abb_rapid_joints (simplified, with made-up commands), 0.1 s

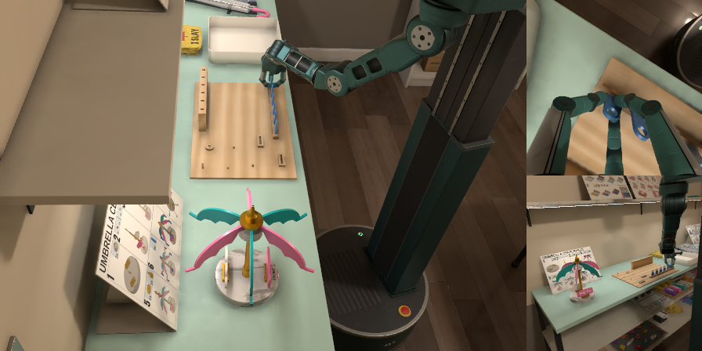R joints 63 34 55 -41 -53 -124, 264 -543 43, -6 -20 -98, 25 94 -21, 11, tips 0 -21 152, 8 5 152, -9 5 152. Torso joints 743. Base. Camera 881 903 1183, -27 -64 -72, -94 32 7
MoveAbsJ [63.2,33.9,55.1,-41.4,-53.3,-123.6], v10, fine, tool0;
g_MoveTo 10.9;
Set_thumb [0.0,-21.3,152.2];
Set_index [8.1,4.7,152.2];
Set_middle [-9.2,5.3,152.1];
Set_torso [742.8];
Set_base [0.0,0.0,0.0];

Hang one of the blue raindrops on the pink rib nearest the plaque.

MoveAbsJ [63.2,33.5,57.3,-40.6,-54.8,-125.1], v100, fine, tool0;
g_MoveTo 0.0;
Set_thumb [0.0,-14.7,149.7];
Set_index [-1.3,-1.0,146.6];
Set_middle [0.3,-0.4,146.5];
